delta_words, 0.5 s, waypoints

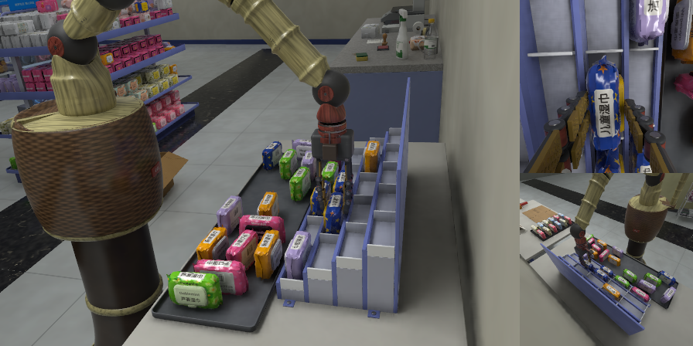R 130 537 1016, 0 100 0, -96 0 30, 44. Base. Camera 678, -4 40 92, 100 10 0

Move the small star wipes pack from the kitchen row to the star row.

R right 2 up 93 away 3 close 3 B500500500
